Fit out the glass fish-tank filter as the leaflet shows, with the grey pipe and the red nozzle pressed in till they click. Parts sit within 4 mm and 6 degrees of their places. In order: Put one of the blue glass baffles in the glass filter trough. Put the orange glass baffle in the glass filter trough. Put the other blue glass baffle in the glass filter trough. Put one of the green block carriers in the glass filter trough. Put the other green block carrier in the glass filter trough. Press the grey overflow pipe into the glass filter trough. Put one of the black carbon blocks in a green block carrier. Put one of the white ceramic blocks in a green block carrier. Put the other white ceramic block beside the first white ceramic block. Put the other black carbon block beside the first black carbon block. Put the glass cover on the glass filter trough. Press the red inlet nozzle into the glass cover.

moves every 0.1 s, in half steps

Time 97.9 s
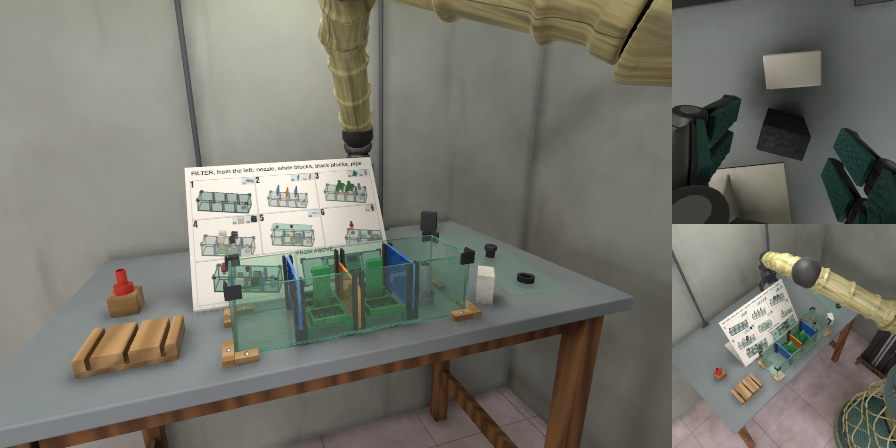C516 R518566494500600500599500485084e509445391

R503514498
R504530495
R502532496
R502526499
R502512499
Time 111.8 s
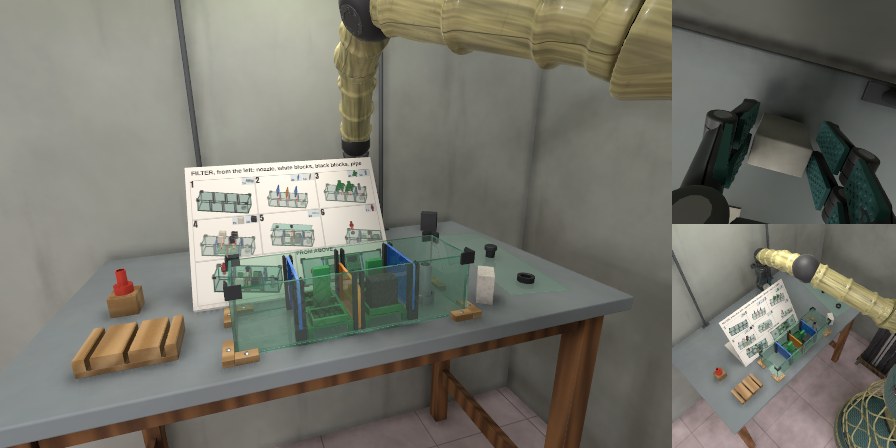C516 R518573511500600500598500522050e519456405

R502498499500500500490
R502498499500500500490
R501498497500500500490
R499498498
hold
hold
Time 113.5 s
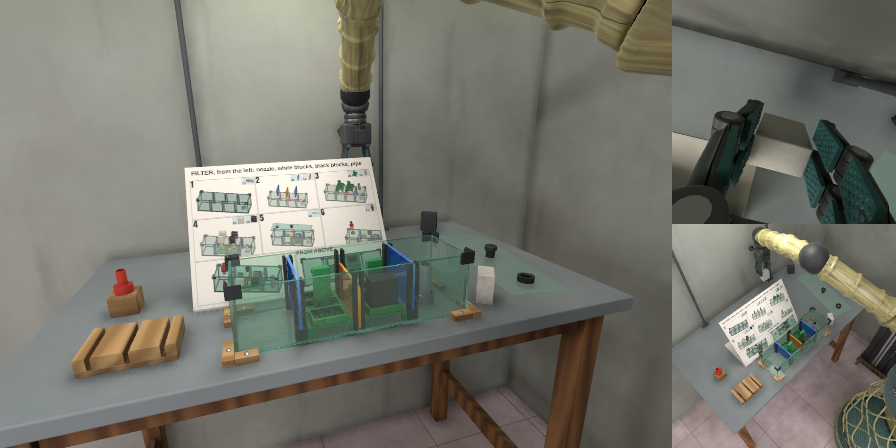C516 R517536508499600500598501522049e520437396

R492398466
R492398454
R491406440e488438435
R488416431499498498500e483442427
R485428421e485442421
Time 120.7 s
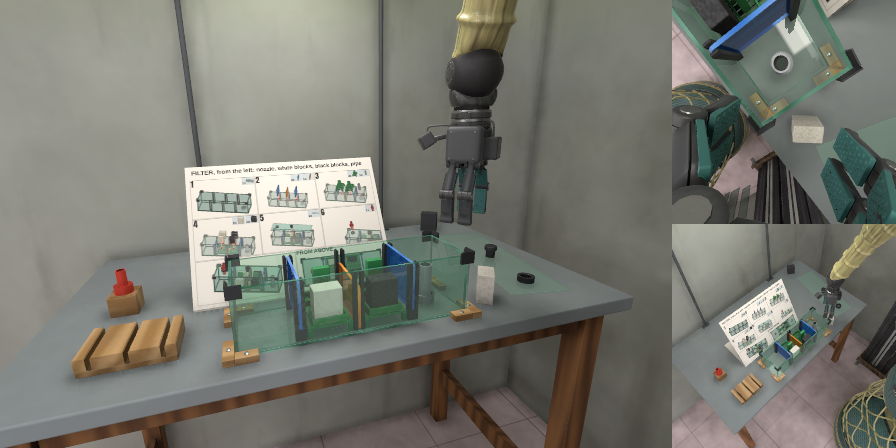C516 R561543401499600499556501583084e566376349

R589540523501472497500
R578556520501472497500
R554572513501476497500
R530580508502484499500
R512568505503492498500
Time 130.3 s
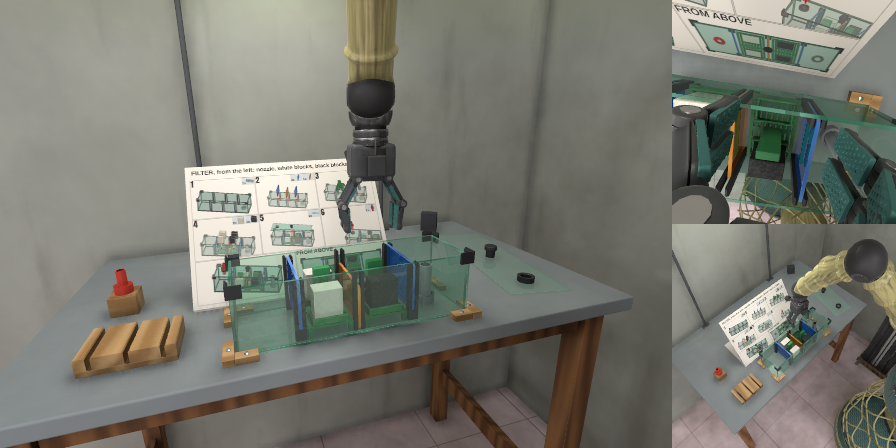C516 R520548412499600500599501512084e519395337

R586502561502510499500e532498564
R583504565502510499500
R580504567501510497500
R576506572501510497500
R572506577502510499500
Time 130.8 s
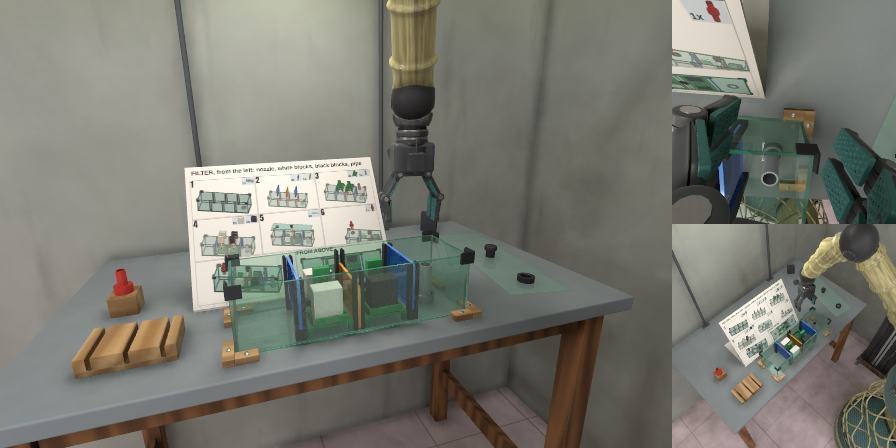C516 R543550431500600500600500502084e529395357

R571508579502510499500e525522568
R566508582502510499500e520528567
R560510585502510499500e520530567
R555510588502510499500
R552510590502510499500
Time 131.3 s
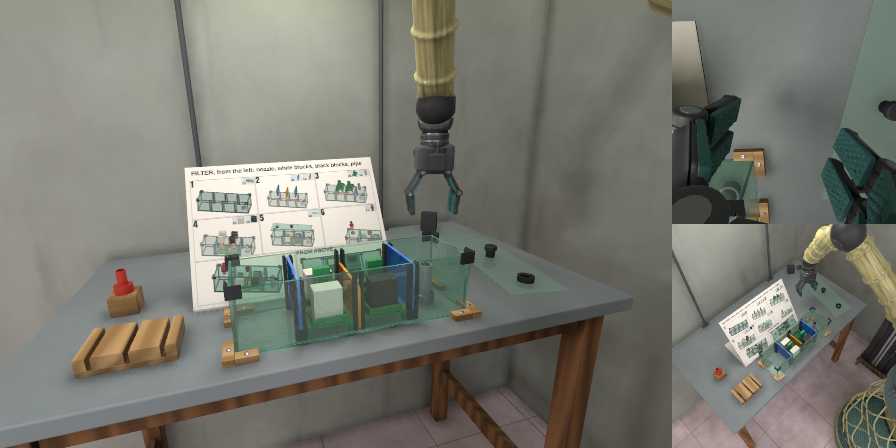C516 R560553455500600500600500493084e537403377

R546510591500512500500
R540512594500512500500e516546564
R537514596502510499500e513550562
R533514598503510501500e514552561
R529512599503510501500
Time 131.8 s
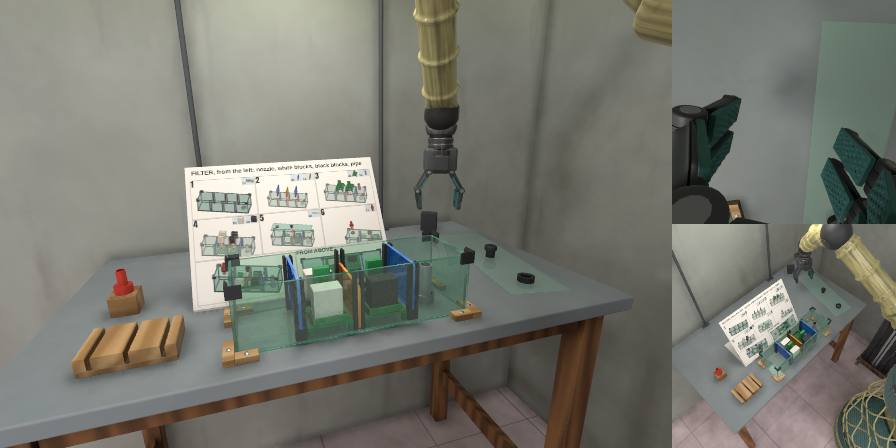C516 R571557482500600500598500482084e541416395

R523514600502510499500
R518516600502510499500
R515516602503510501500
R512518601503512501500e520574555
R507520597503512501500e516578553
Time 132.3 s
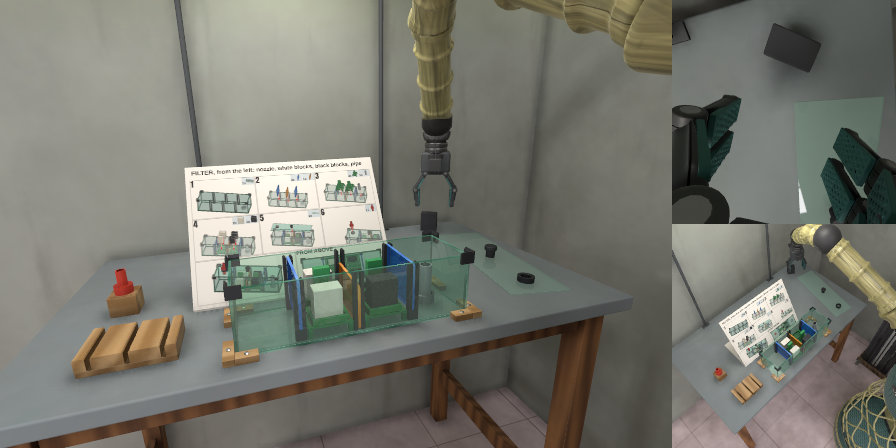C516 R576561510501600499596499472084e546435412

R502520589503512501500e521574548
R498518565503512501500e518560536
R498516540503510501500e511544524
R496506514
R494494497
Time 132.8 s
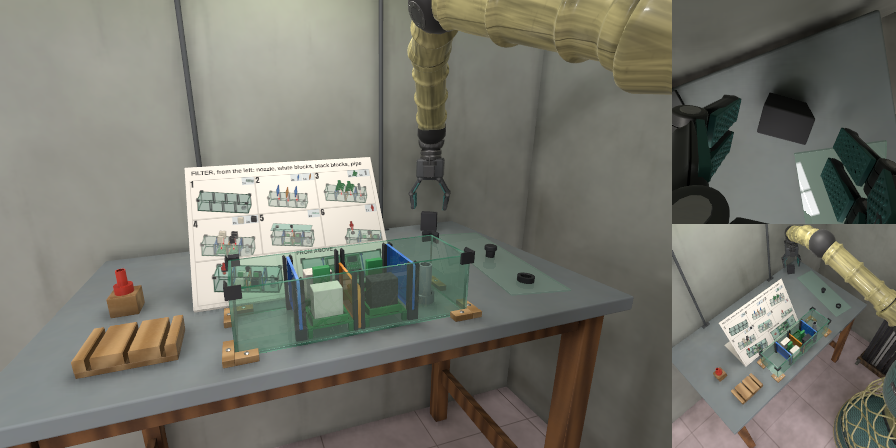C516 R577567525500600499593499464084e549449420

hold
hold
R494504485
R496522489
R496526493500498500500
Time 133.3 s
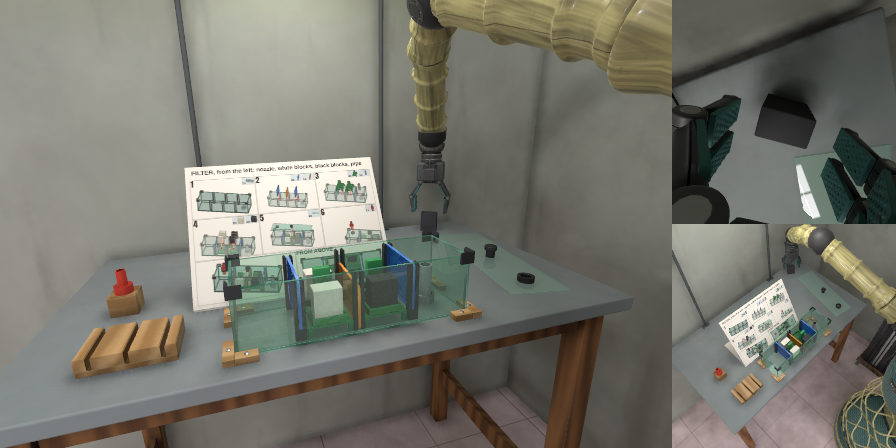C516 R577570524500600500593500465084e547445417

R497524495
R498516497
hold
hold
R497506499500500500460
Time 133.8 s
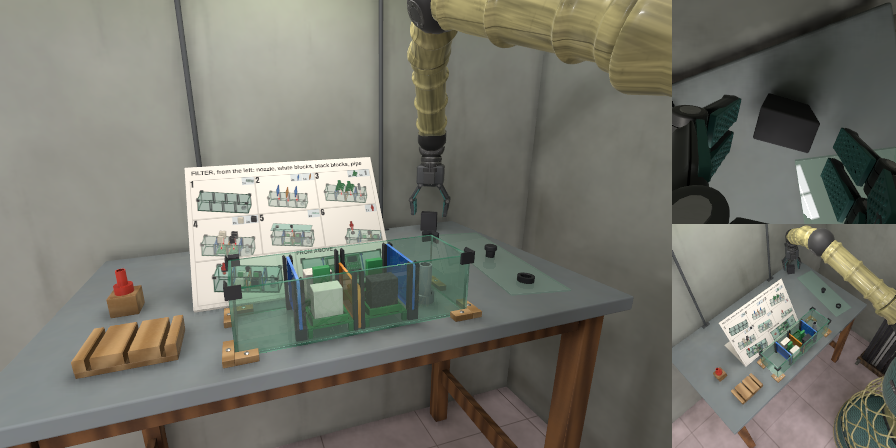C516 R577572524500600500594500465084e548447418

R497506499500500500460
R497506499500500500460
R497506499500498500460
R500506500500498500460
R500506500500500500490
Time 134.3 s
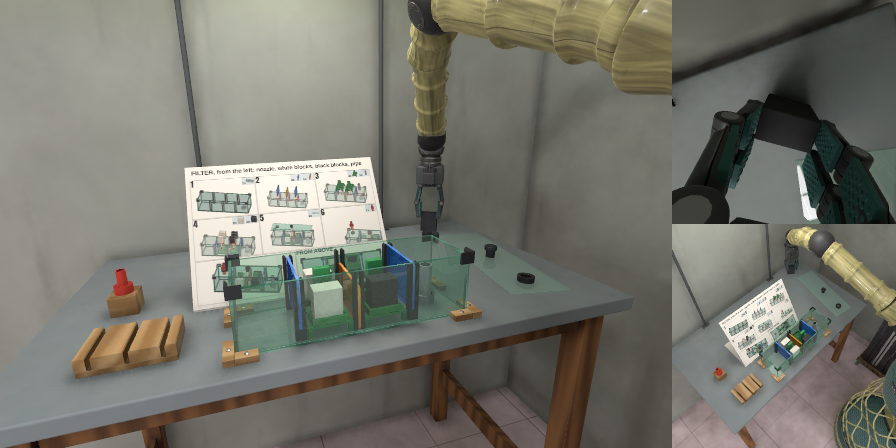C516 R576572524500600500594500466049e549449419

R500506500500500500490
R500506500500500500490
hold
hold
hold
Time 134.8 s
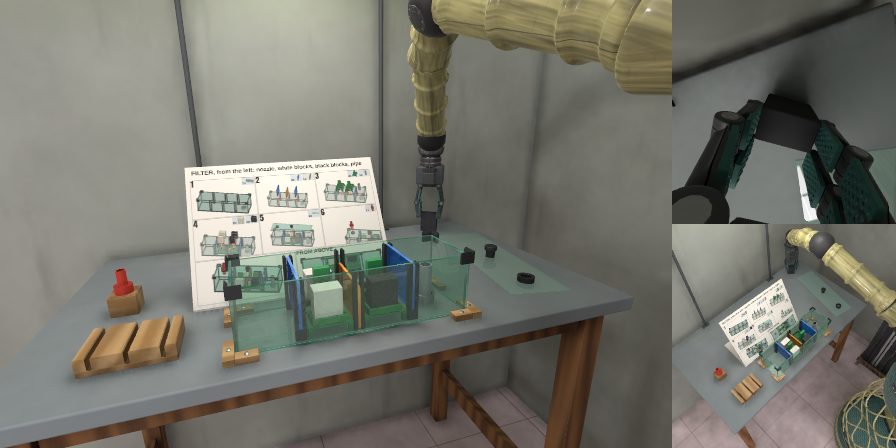C516 R576572524501600501594500466049e549451421

hold
R501480502
R501454502
R499438498500498500500
R497440488500496500500e498478489
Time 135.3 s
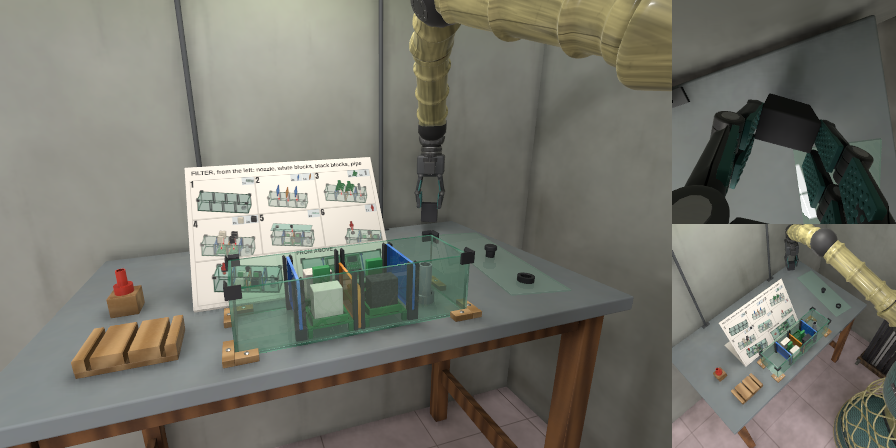C516 R577563524500600500594500466049e550447419

R493446460500492500500e491466480
R487454429500488500500e487450469
R483458406500486500500e483446462
R478460393499486498500
R473462389499486498500
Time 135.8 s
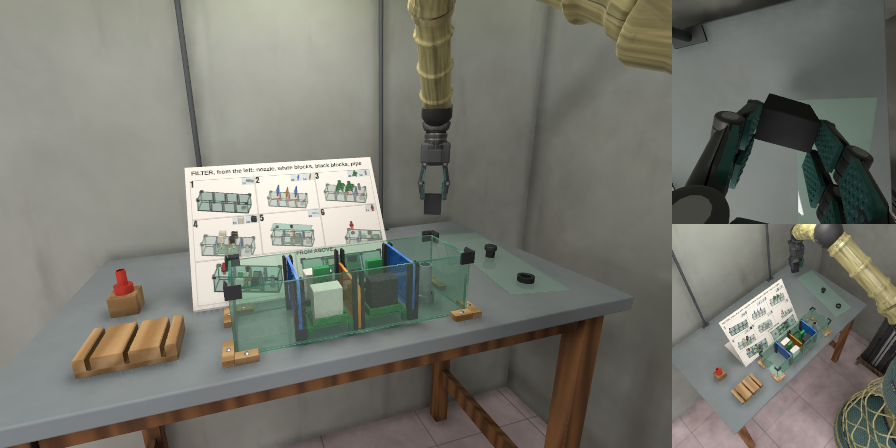C516 R575554507499600501597501476049e543426404

R470464391499488498500
R468470392499488498500
R468476396499488498500e491476473
R467480402497488499500e492480474
R463486408497488499500e493480472
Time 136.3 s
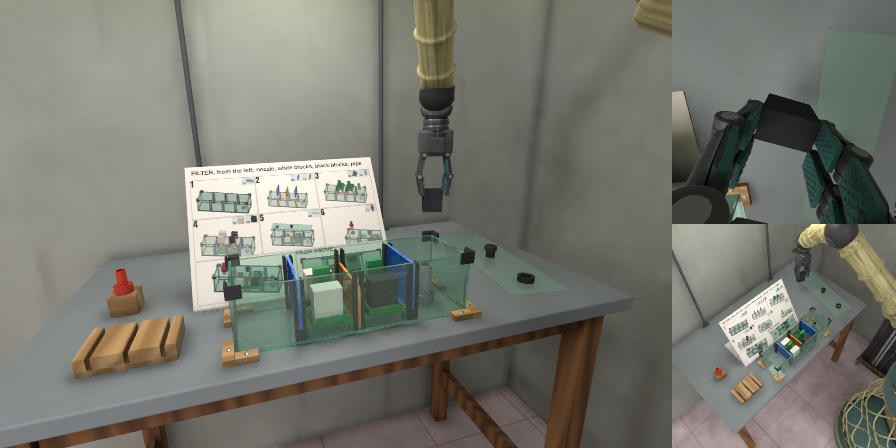C516 R565544474500600502599500489049e538408384

R463492415498488501500e490478467
R465494423497488502500
R464498426496490500500
R457492416497490499500
R448480405500488500500
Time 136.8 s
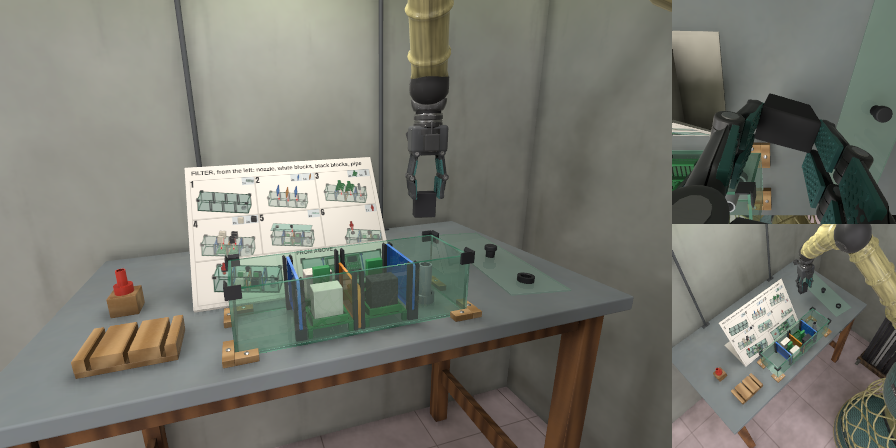C516 R554542452500600501600500499049e534398368

R445476400500488500500e478472425
R442478404500488500500e473480425
R439486410498490501500
R441492421497490499500
R442496427497488499500
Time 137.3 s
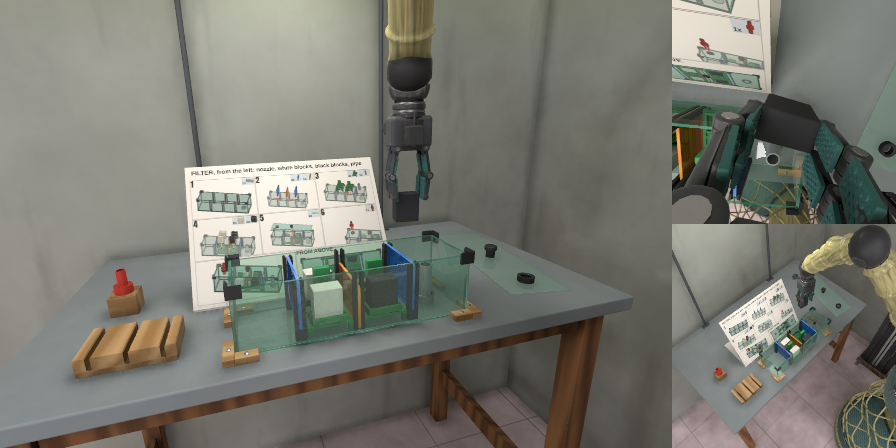C516 R539537428500600501600500509049e528391345

R435492422498488501500
R429490416498488501500e480492424
R430496422500486500500e477498428
R437506435498486501500e483500443
R454512455498486501500
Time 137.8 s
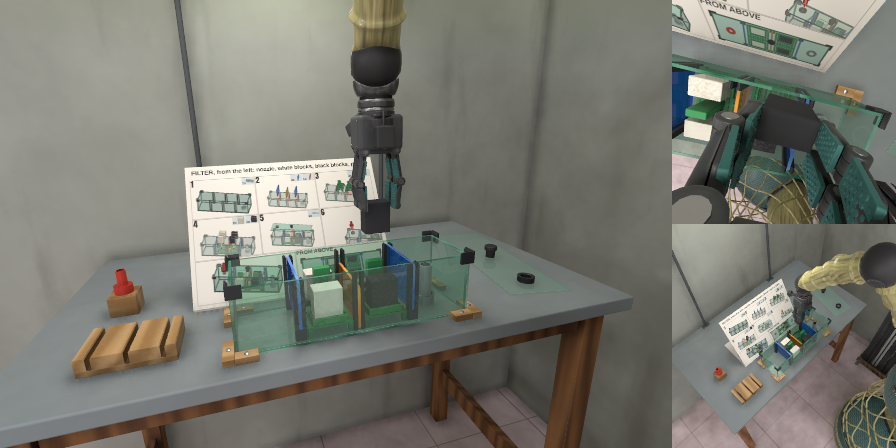C516 R519537407500600501597499523049e522390325

R470514471498488501500
R485510486
hold
hold
hold
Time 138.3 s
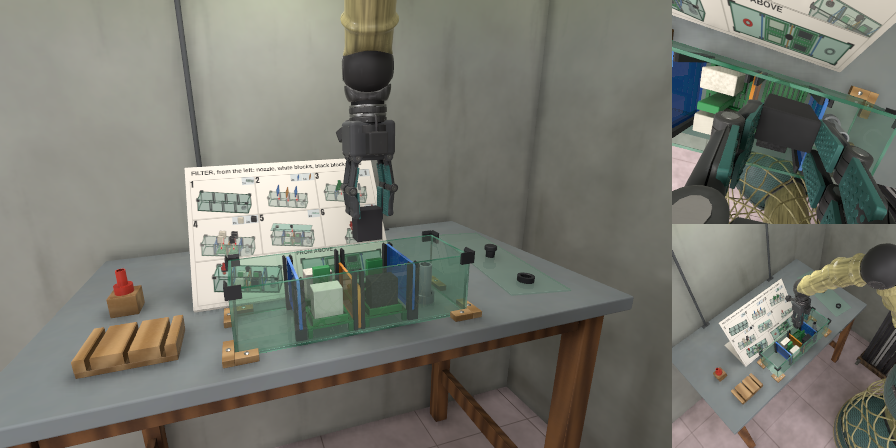C516 R516538404500600500596500527049e522390324

R500522500
R500548500500502500500
R501566502
R500570500
R499566498e489524562
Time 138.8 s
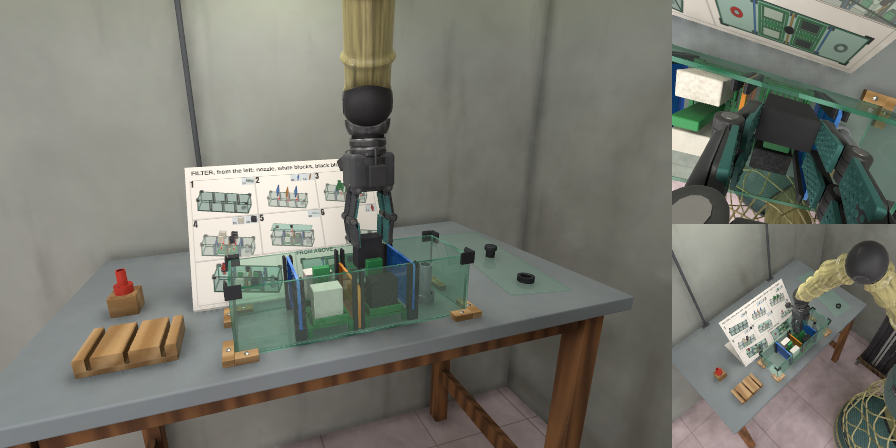C516 R516554404500600500597500526049e519395336

R499562498e492524558
R500548500501500502500e496520549
R500534500
R501522497
R500516496
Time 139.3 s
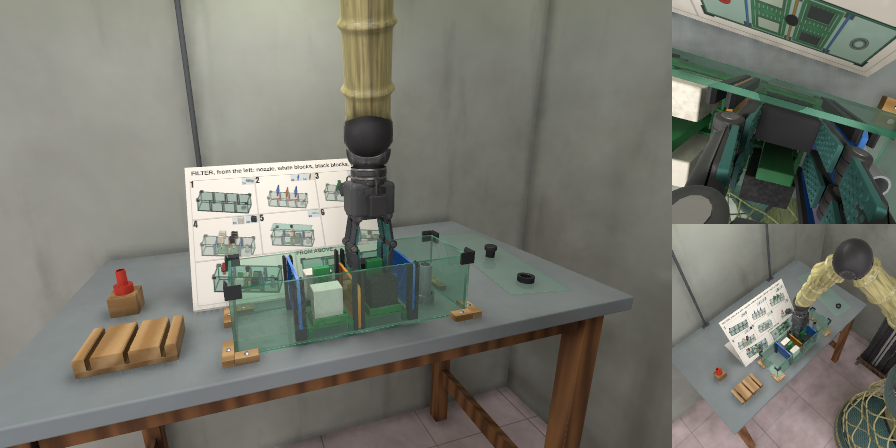C516 R516565404500600500597500526049e517400348

R501510497
hold
R500500500
hold
R500500500500500500510
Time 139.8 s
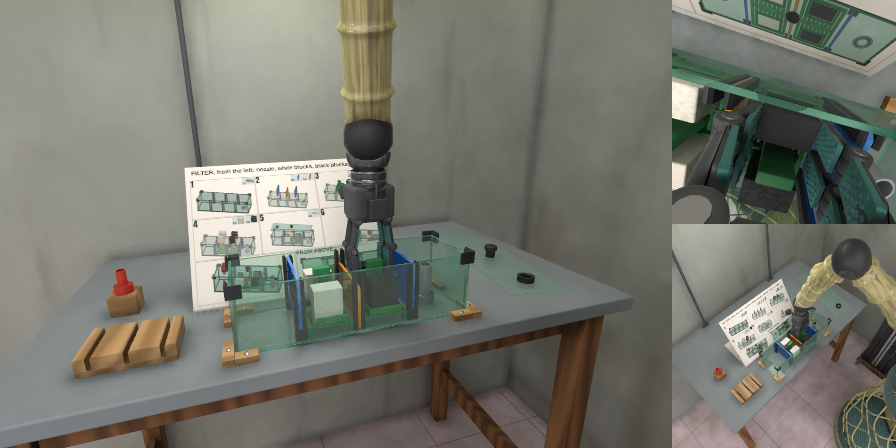C516 R516566404500600501597500526049e517400349

R500500500500500500507
hold
hold
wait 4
R497500499
hold
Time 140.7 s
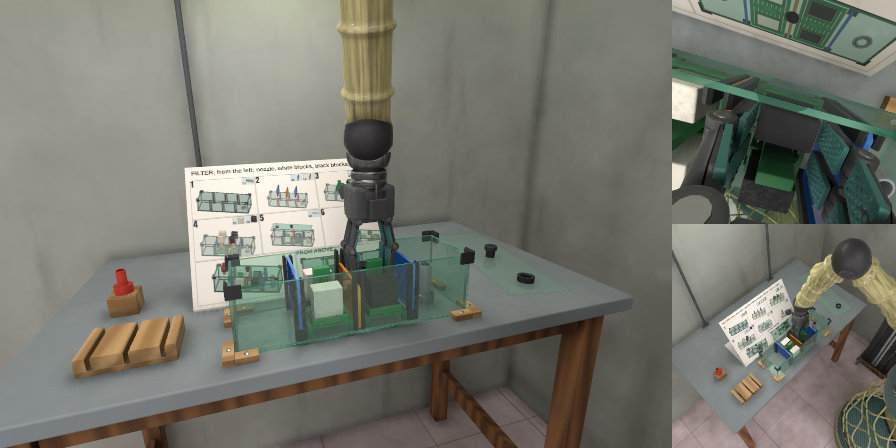C516 R516566404500600500597500526056e517400349

hold
R497472499
R499446498500500500510
R499432498
R505434501
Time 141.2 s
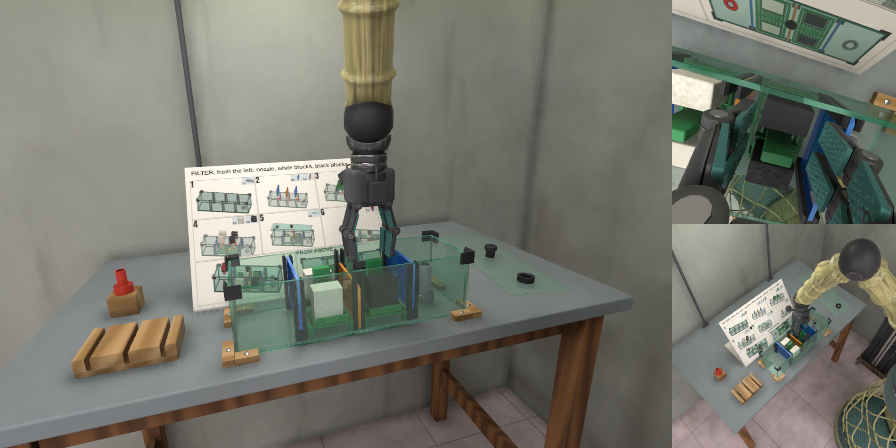C516 R516557404499600500597500525065e519396341

R527450519e516480472
R554470538
R574484552
R584492558
R588496558
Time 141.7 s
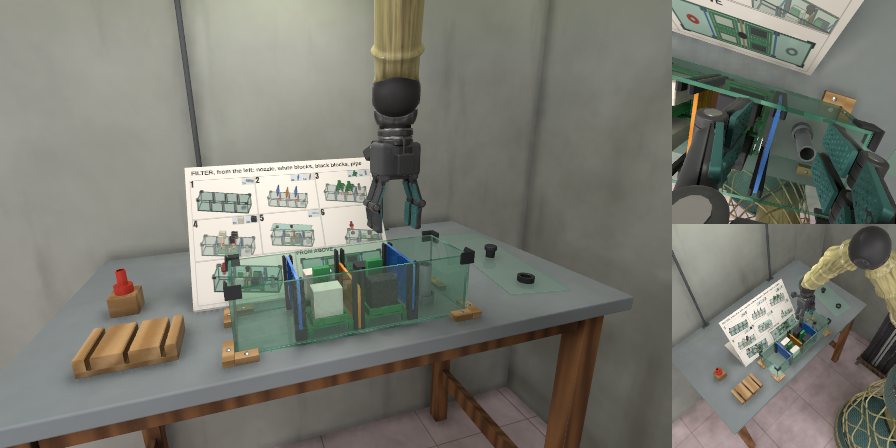C516 R532548414499600500597501526066e528391346

R589498559e543498563
R589502559
R588506560
R589510559
R588512558
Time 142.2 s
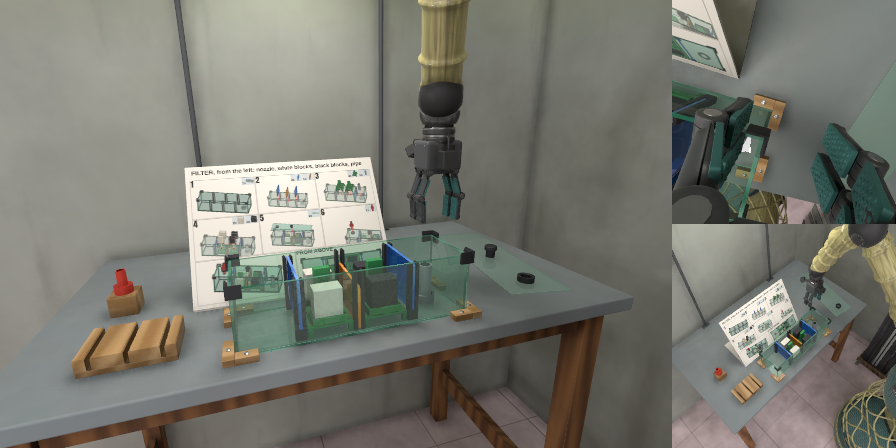C516 R556550431499600500597501526066e543391365

R587514559
R587516559e545520562
R586520557502498499500
R584524558
R584530558
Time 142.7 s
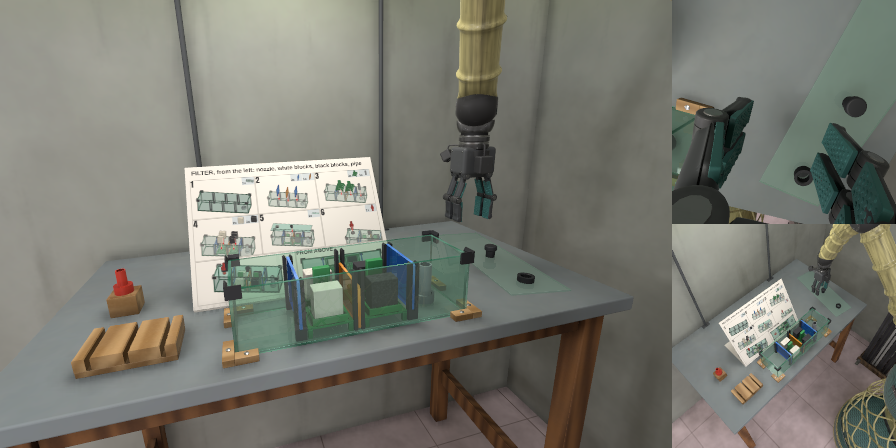C516 R580555448499600500596501527066e559397384

R582538554
R574548548
R560554540
R540552525
R519540512
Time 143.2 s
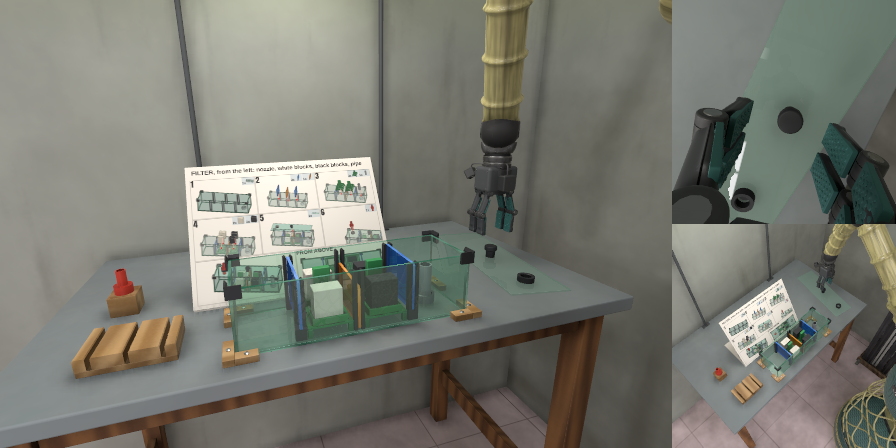C516 R599568460499600500596501527066e573408401

R504520502
R498504497
R497496495
hold
hold
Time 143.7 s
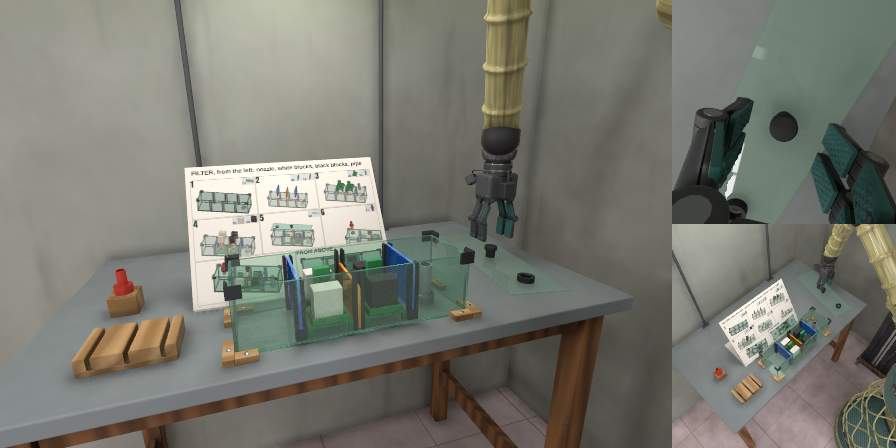C516 R599571460500600500596500527066e574409402

hold
R502524499e495522519
R502550499e501534530
R500556500499500498500e512534530
R500542500e514526524
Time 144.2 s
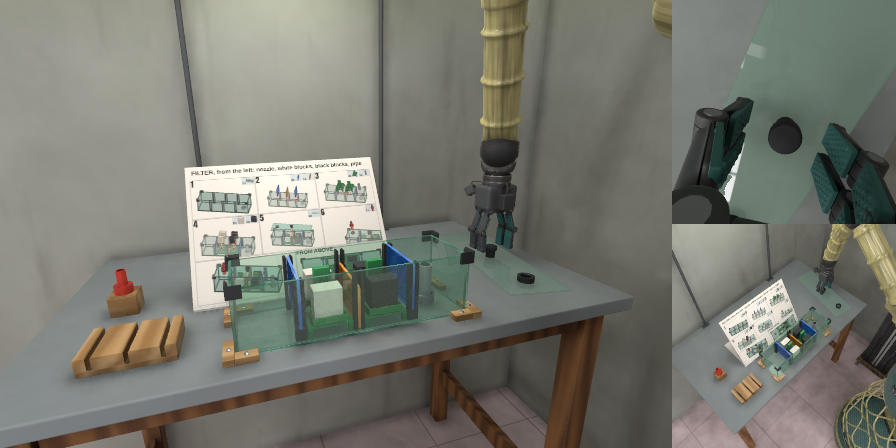C516 R599580460500600500596500527066e575415407

R500518496e508514514
Re503504505
hold
R497492495501500502460
R497496495500500500460
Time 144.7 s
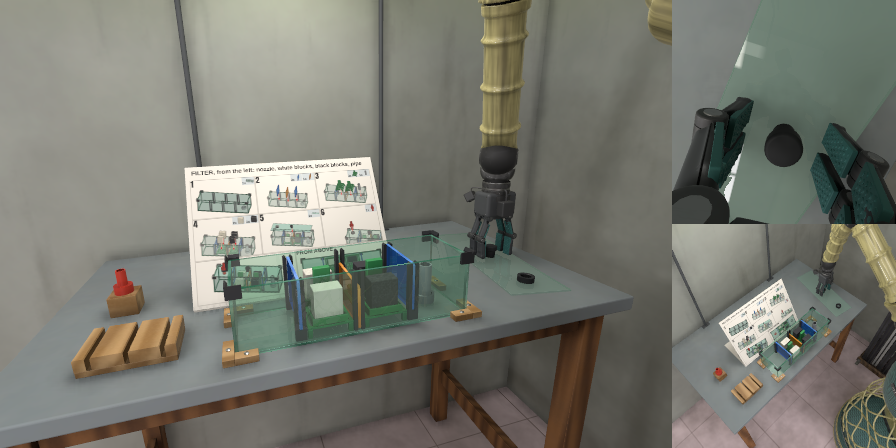C516 R599582460500600500596500527066e576415408

R500498496500500500460
R499500498500500500460
R500502500500500500472
hold
hold
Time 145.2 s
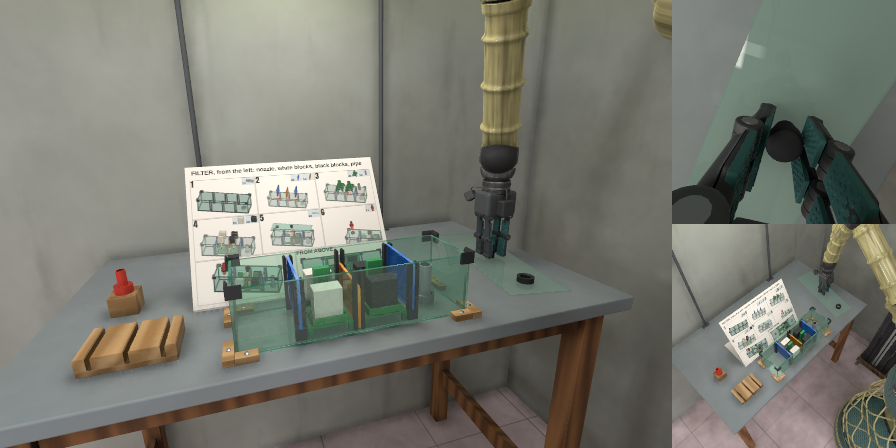C516 R599582459500600500596500527028e576416409

hold
hold
R501476502
R500450500
R498422497500504500500
